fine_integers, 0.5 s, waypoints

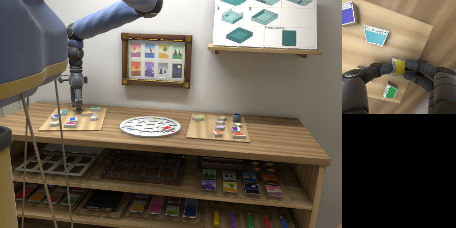R 783 69 819, 0 0 -100, 89 46 0, 24, tips 0 -25 158, 15 22 160, -15 22 160. Base. Camera -689 -570 1263, 95 12 -29, 13 -99 3
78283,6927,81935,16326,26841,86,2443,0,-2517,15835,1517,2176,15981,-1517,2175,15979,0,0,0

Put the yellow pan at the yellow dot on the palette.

78214,6206,83963,15683,27235,88,943,0,-1884,15566,1517,1661,15793,-1517,1752,15801,4,-1,0
